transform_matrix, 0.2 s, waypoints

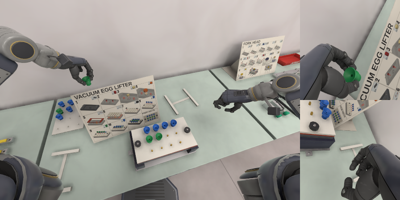R 421 -362 193, 1 0 -100, 42 91 1, 7, tips 17 30 107, 18 63 108, 7 43 74, -10 40 66, -21 39 59. L 488 282 332, 0 1 -100, -95 32 0, 20, tips 15 -28 125, 24 -63 125, 6 -63 125, -10 -42 56, -22 -42 51. Base. Head 0 52. Camera 108 0 676, 61 0 -79, 0 -100 0
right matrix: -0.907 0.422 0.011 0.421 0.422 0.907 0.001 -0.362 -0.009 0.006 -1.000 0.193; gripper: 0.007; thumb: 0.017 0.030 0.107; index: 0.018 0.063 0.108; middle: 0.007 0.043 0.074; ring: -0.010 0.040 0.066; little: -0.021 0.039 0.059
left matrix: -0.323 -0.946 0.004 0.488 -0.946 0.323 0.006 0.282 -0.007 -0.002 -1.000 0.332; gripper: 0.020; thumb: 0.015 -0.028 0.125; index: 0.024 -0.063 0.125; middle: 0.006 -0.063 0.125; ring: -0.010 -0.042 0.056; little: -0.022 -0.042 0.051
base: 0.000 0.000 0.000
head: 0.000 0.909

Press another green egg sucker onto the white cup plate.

right matrix: -0.906 0.422 0.010 0.421 0.422 0.906 0.001 -0.362 -0.009 0.005 -1.000 0.193; middle: 0.007 0.043 0.073
left matrix: -0.364 -0.931 0.003 0.465 -0.931 0.364 0.006 0.231 -0.007 -0.001 -1.000 0.335; gripper: 0.005; thumb: 0.016 -0.048 0.119; index: 0.022 -0.052 0.122; middle: 0.006 -0.055 0.122; ring: -0.011 -0.043 0.055; little: -0.021 -0.041 0.052
head: -0.001 0.907
